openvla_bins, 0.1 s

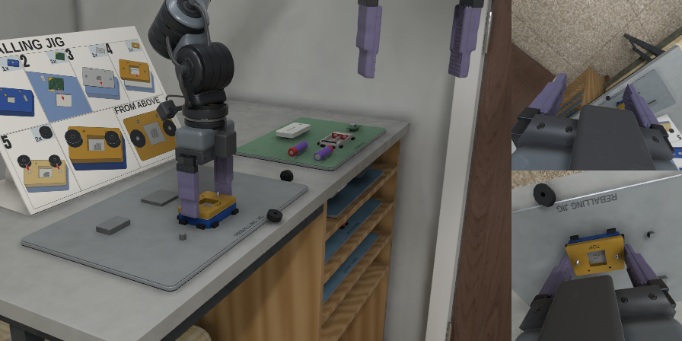R -77 45 929, -1 95 32, -49 28 -83, 84. L 171 -114 635, -2 94 34, -99 3 -14, 94. Camera 382, 0 -95 -32

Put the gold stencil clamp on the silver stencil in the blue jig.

128 128 128 128 128 128 255 128 128 128 128 128 128 255
